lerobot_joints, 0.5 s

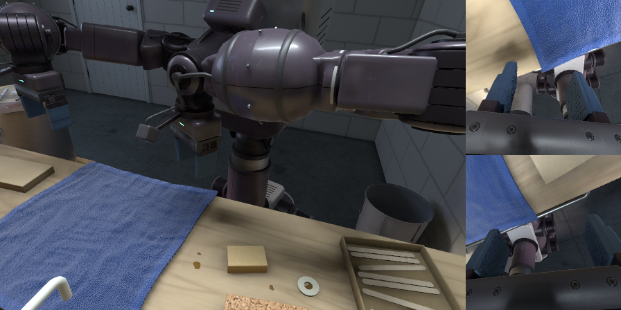R joints 88 76 -54 116 -80 98 -118, 570 -243 1104, 0 0 -100, 0 -100 0, 94. L joints 110 65 -79 130 103 -83 69, 484 111 1080, 0 0 -100, -32 -95 0, 60. Torso joints 188. Camera 846 412 1376, -74 -44 -51, -54 84 6
{"right_j1.pos": 87.6, "right_j2.pos": 75.8, "right_j3.pos": -54.0, "right_j4.pos": 116.1, "right_j5.pos": -80.3, "right_j6.pos": 98.4, "right_j7.pos": -118.2, "right_grip.pos": 100, "left_j1.pos": 110.2, "left_j2.pos": 65.3, "left_j3.pos": -78.9, "left_j4.pos": 129.5, "left_j5.pos": 103.2, "left_j6.pos": -82.6, "left_j7.pos": 68.6, "left_grip.pos": 64, "t1.pos": 187.6}

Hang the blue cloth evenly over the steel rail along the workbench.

{"right_j1.pos": 87.7, "right_j2.pos": 75.9, "right_j3.pos": -53.8, "right_j4.pos": 116.2, "right_j5.pos": -80.2, "right_j6.pos": 98.5, "right_j7.pos": -118.1, "right_grip.pos": 100, "left_j1.pos": 110.2, "left_j2.pos": 54.5, "left_j3.pos": -79.7, "left_j4.pos": 123.4, "left_j5.pos": 100.1, "left_j6.pos": -81.6, "left_j7.pos": 52.5, "left_grip.pos": 64, "t1.pos": 186.6}
